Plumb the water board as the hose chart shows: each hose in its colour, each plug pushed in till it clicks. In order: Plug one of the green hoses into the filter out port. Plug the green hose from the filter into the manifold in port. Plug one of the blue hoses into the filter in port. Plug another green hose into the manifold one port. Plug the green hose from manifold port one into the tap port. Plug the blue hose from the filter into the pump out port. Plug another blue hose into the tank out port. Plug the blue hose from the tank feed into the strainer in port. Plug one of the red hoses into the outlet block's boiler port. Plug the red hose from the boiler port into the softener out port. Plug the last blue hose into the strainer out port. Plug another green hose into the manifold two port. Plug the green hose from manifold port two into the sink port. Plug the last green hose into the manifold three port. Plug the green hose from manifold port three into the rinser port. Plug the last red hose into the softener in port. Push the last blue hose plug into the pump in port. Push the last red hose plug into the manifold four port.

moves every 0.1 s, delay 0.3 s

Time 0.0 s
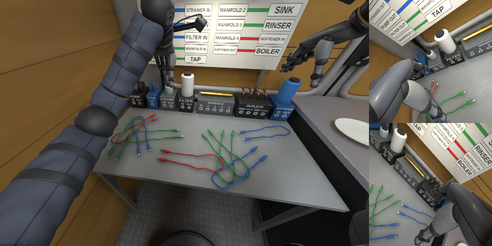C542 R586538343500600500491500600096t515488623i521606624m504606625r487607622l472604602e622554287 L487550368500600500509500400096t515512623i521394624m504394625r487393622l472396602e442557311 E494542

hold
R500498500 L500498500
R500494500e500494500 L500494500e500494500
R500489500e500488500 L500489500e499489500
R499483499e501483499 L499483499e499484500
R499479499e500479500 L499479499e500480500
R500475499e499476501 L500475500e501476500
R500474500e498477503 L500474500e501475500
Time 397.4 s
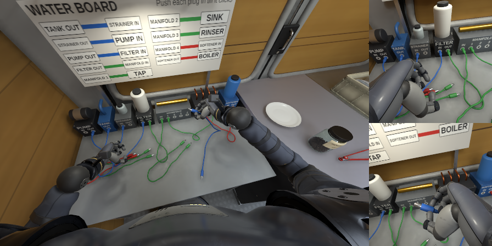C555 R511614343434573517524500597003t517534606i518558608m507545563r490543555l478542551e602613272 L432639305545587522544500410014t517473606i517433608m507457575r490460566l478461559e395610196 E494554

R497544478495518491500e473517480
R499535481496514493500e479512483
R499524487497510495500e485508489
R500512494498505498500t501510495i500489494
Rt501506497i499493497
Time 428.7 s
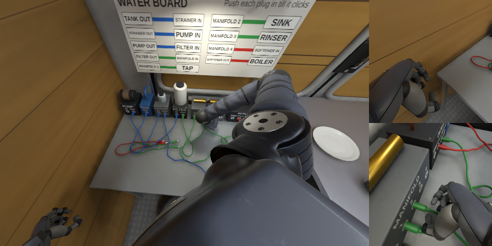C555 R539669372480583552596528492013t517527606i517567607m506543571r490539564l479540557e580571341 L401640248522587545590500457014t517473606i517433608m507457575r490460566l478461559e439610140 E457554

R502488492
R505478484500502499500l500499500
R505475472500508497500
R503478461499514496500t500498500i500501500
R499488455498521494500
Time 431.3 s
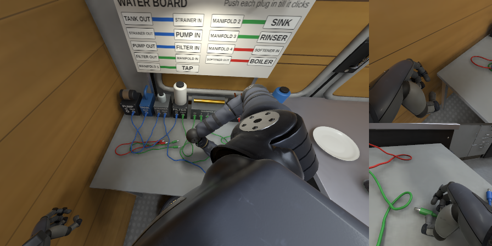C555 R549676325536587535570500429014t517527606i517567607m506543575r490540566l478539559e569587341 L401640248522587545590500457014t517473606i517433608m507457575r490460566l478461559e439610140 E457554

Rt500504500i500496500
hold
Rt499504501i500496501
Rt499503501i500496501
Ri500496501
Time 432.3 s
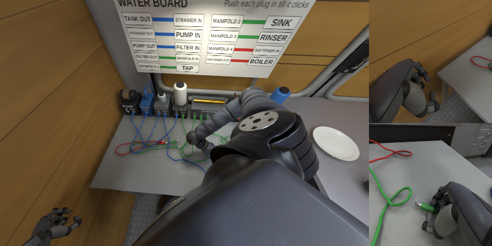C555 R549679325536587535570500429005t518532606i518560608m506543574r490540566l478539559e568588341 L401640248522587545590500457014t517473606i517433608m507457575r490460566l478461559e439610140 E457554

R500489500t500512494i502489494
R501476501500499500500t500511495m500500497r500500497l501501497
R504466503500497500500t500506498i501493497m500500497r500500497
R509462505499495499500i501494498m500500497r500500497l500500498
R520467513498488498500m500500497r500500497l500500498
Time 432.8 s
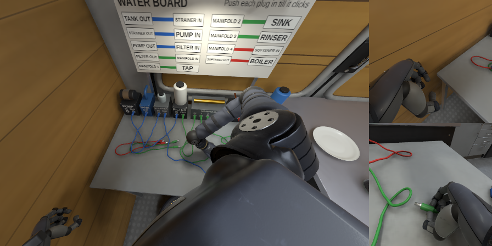C555 R549677325535587535570500429002t518534605i518558607m506543572r490540564l479539558e569587341 L401640248522587545590500457014t517473606i517433608m507457575r490460566l478461559e439610140 E457554

R531477521497480497500t501507497i502492496m500500497r500500497l500500498
R538488526496476496500t501506497i502493496m500500497l500501498
R540497527496475495500t501507497i501492496m500500497r500501497l500501498
R539502529496475495500t501508496i501491495m500500497l500501498
R536504531497477495500t501510495i501490494m500501498
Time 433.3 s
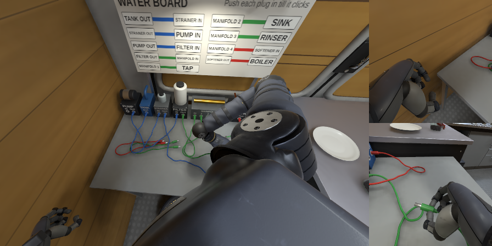C555 R560659332529587539585495448002t517534606i519558608m506544567r490540559l479540554e583571339 L401640248522587545590500457014t517473606i517433608m507457575r490460566l478461559e439610140 E457554

R529508532498482496500t501511495i502489494r499501499l500501499
R522512533498488497500t501512494i502487493m500501499
R513514533498493499500r499501499
R507515530498497500500r500501499
R503513525499499500500
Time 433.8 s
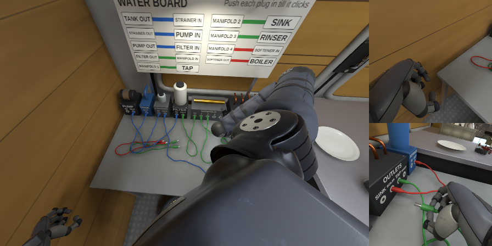C555 R577661348520588543598486484002t518534606i518558608m506544563r490541557l478541551e591564335 L401640248522587545590500457014t517473606i517433608m507457575r490460566l478461559e439610140 E457554

R502511520
R501506511500500500500t502510495i501489494r500501500
Rt501506497i500493496
Rt501505498i500494497
R500500500
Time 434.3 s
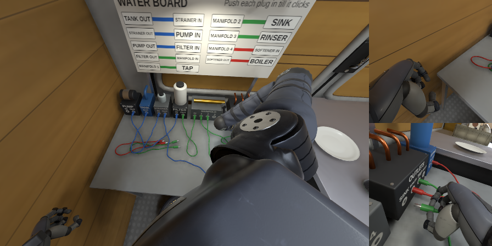C555 R582669363518589542598484491002t517534606i520558608m506545563r490543556l478542551e589566336 L401640248522587545590500457014t517473606i517433608m507457575r490460566l478461559e439610140 E457554

Ri501494497
R500500501
R499500504500503500500
R499500508500505500500
R499500509
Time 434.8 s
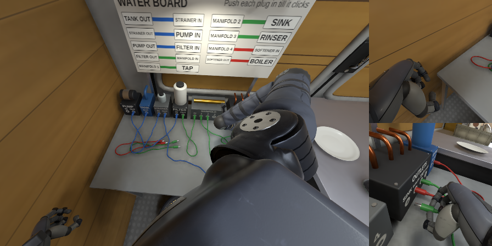C555 R582669364518589542598484491003t518534606i518558608m506545563r490543556l478542551e589566336 L401640248522587545590500457014t517473606i517433608m507457575r490460566l478461559e439610140 E457554

R500500507
R501500506
R501500505
hold
R500499501
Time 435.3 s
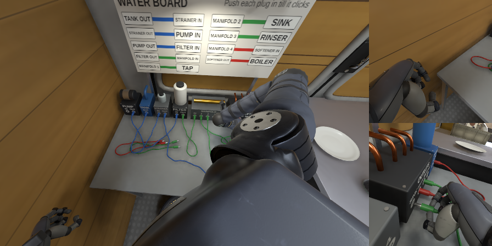C555 R582669367520589541598484487003t518534606i518558608m506545563r490543556l478542551e588567336 L401640248522587545590500457014t517473606i517433608m507457575r490460566l478461559e439610140 E457554

hold
hold
R501500501504498499500t501506497i502493496
R501500503508497499500t501509495i502490494
R501501507506498500500t501510495
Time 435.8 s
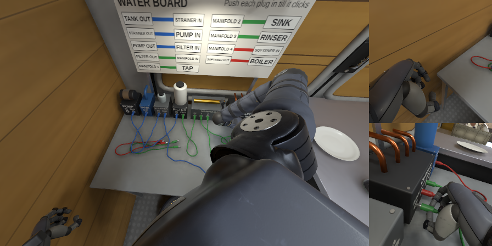C555 R582669369520589541598484487003t518534606i518558608m506545563r490543556l478542551e588567337 L401640248522587545590500457014t517473606i517433608m507457575r490460566l478461559e439610140 E457554

R500500510t501508497i501491496
R499500507501499500500t501502499i501497499
R499500500t501499500i501501500
R499500492500499500500t501498500i501502500
R499500487499498500500t500498500 L500500500
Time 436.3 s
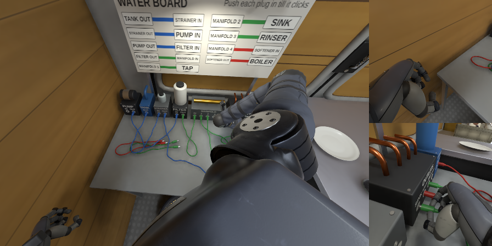C555 R582669371519586548598485489002t517534606i518558608m506545563r490543556l478542551e588568337 L401640248522587545590500457014t517473606i517433608m507457575r490460566l478461559e439610140 E457554

R499499489
R500499495t500501500i499501500m500500502r500499501l500499501
R501500498m500499506r500500503l500500503
Rt500504501i500495500m500499511r500497510l501497508 L500500501
Rt500504501
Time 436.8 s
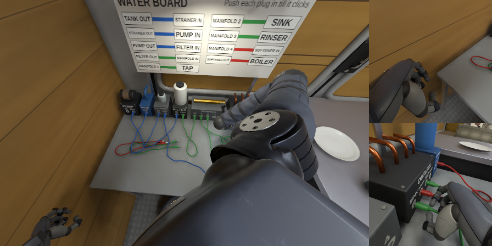C555 R582669367518586548598484491006t517532606i519561608m506545563r490543556l478542551e588568336 L401640248522587545590500457014t517473606i517433608m507457575r490460566l478461559e439610140 E457554

R500500501t500504500i500495499
Rt500499500i500495500
Rt501501498i501496498
Rt502511493i503488492m500500498r500501498l500501498
R500500502t503521487i505481486m500500497r500500497l501500497
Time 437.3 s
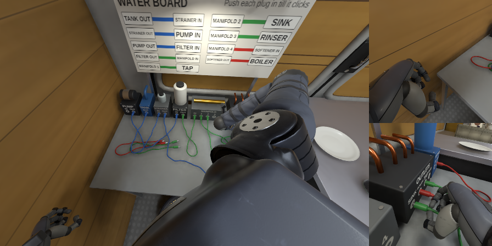C555 R582669367518586548598484491000t517536607i519556608m506544574r490540566l479539559e588568336 L401640248522587545590500457014t517473606i517433608m507457575r490460566l478461559e439610140 E457554

R500500505t503523486i505480485m500500497r500500497l501500497
R500499509t503520488i504482487m500500497r500500497l501501497
R499499514t503521486i505480485m500500497r500500497l501500498 L500500500
R499500517t504522486i505479485m500500497r500500497l500500498
R499500515m500500497r500500497l500500498
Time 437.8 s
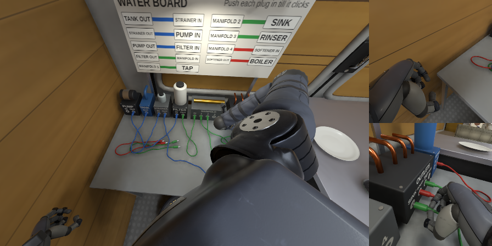C555 R582669367518586548598484491000t517537605i519554607m507544571r490540563l479539557e588568336 L401640248522587545590500457014t517473606i517433608m507457575r490460566l478461559e439610140 E457554

R499499513m500500497l500500498
R499499505t504522485i505478484m500500497r500501497l500501498
R499499498
R500500497m500501498
Rt504523484m500501498r499501499l500501499
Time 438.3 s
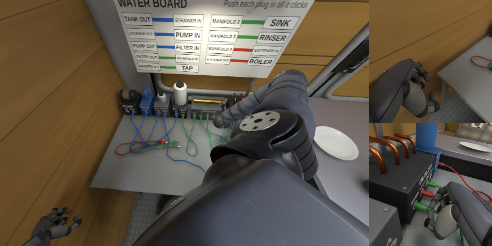C554 R582669370518586547598484491000t517537606i519554608m507544566r490540559l479540553e588568338 L401640249522587545590500457014t517473606i517433608m507457575r490460566l478461559e439610141 E457554

R500499497t503521486i505480485
Rt504523484i506478483r500501499l500501499
Rr500502499
Rr500501500
Rt503516490i504485488m500499502r500500502l500499501
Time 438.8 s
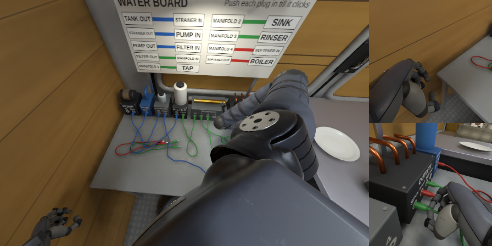C555 R582669368518586549598485491000t517537606i519554608m507545563r490541556l478541551e588568336 L401640248522587545590500457014t517473606i517433608m507457575r490460566l478461559e439610140 E457554

R500499498t501503497i500500496m500499506r500498506l501498505
Rt500493500i499510499m500497508l501498508
Rt500490502i499512500m499500508r500499507
Rt500490502i499511501
Rt500496500i499504500m500501503r500499503l500500502
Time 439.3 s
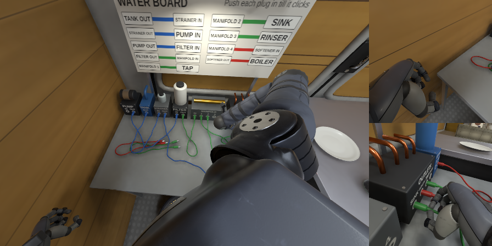C555 R582669368518586548598485491000t518537606i519556607m507544567r490541560l479540554e588567336 L401640248522587545590500457014t517473606i517433608m507457575r490460566l478461559e439610139 E457554

hold
Rt500501499i500499500m500500501r500500501
R499500500
R499498499
R497488493
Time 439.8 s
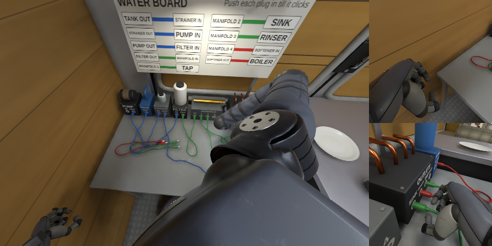C555 R582669368518586548598484491012t518528607i517566607m506543574r490540566l479539560e589567336 L401640248522587545590500457014t517473606i517433608m507457575r490460566l478461559e439610140 E457554

R493479487500501500500
R481475482500504500500
R468477479501509501500t500498500i500501500
R454486480501514502500e479512514
R445495483500517502500
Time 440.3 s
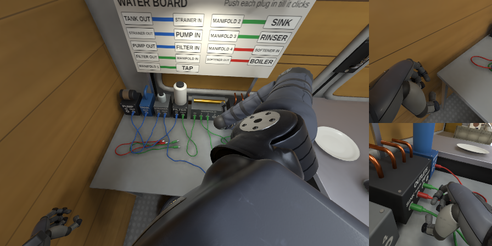C555 R580664365518586548598485491012t518528606i518566607m506544574r490540566l479539560e590565335 L401640248522587545590500457014t517473606i517433608m507457575r490460566l478461559e439610140 E457554

R441500486501518502500
R440503486501519502500
R439503485501520502500
R439503485501520502500e448517515
R440503485501519503500e443505516
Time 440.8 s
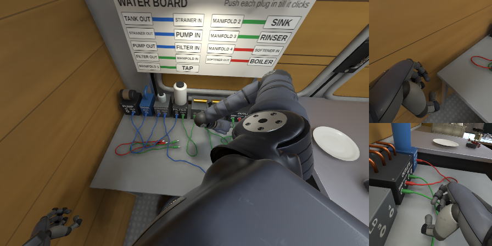C555 R556657354527586543593488465014t518526606i518567608m506544574r490540566l479539560e578572342 L401640248522587545590500457014t517473606i517433608m507457575r490460566l478461559e439610140 E457554

R440503486501519502500e440497514
R440503486501519502500e440496509
R440502487502519502500e446498503
R441502486502520502500e453506496
R442503486502519502500e457512491
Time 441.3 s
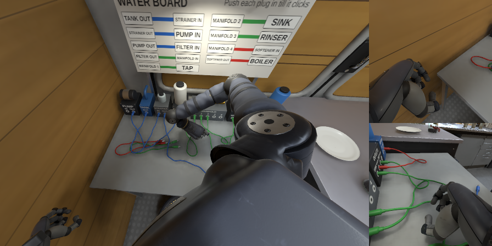C555 R519659345539586532572493431014t518526606i518567608m506544574r490540566l479539560e542579351 L401640248522587545590500457014t517473606i517433608m507457575r490460566l478461559e439610140 E457554

R445503486502518502500e460512489
R449502488502517502500e463509488
R458502490502514502500
R469502492501510501500
R484502496501505501500
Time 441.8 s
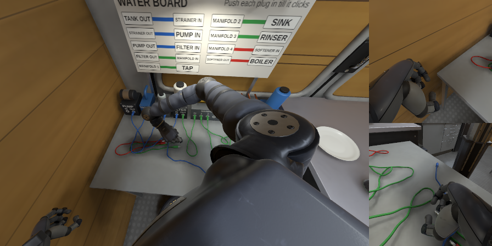C555 R490660338546586521545497411014t518526606i518567608m506544574r490540566l479539560e521583348 L401640248522587545590500457014t517473606i517433608m507457575r490460566l478461559e439610140 E457554

hold
hold
hold
hold
hold
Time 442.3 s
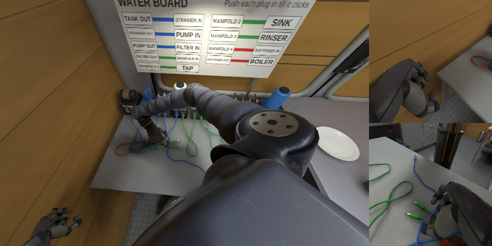C555 R476661334548586515530500405014t518526606i518567608m506544574r490540566l479539560e511586343 L401640248522587545590500457014t517473606i517433608m507457575r490460566l478461559e439610140 E457554

R507508503500499500500
R515517505
R519523506500499500500
R518525506500499500500
R512524504500499500500
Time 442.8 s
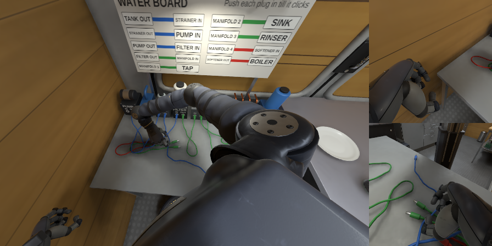C555 R477663335547587515531500405014t518526606i518567608m506544574r490540566l479539560e512586344 L401640248522587545590500457014t517473606i517433608m507457575r490460566l478461559e439610140 E457554

R505520501500499500500
R501517500
R501514500
R501511500t500504500i499498502 L500500501
Rt500505500
